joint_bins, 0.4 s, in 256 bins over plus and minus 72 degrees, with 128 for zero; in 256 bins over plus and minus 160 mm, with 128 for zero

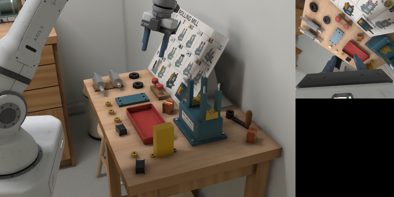R joints -40 34 81 6 79 -20, 470 373 1076, -25 -7 -97, 83 -53 -17, 57. Torso joints 528. Base. Camera 396 -794 1551, 4 87 -49, 100 -6 -3

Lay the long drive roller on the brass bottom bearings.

111 125 142 127 107 113 132 128 128 128 128
